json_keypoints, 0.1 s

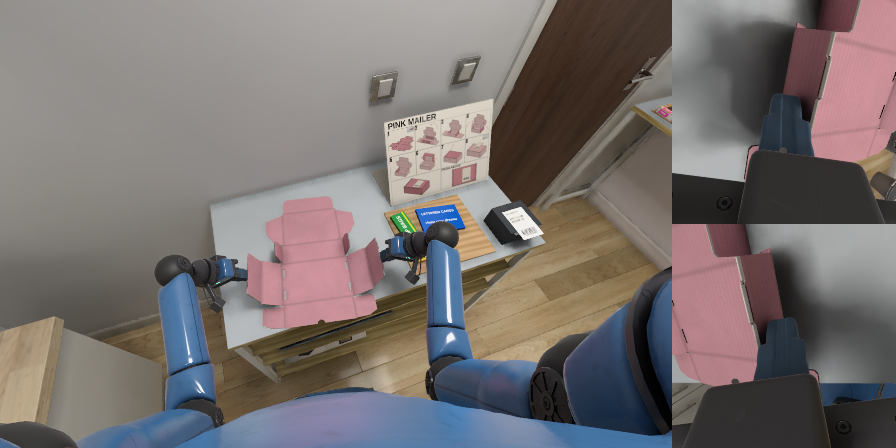R 501 -202 92, 26 51 -82, 0 -85 -52, 0. L 499 194 92, 26 -51 -82, 1 -85 53, 0. Base. Head -8 56. Camera 100 -9 887, 56 -8 -82, -14 -99 0
{"right": {"points": [469.6, -263.2, 190.7, 500.7, -193.9, 97.3, 500.7, -210.9, 86.8]}, "left": {"points": [466.8, 254.6, 190.3, 498.7, 185.1, 97.3, 498.5, 202.0, 86.7]}, "base": [0.0, 0.0, 0.000], "head": [-0.141, 0.970]}

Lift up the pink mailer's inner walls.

{"right": {"points": [470.2, -225.0, 211.1, 501.1, -156.4, 117.0, 501.1, -173.5, 106.7]}, "left": {"points": [467.6, 216.2, 210.5, 499.5, 147.3, 117.0, 499.4, 164.6, 106.4]}, "base": [-0.1, 0.1, 0.000]}
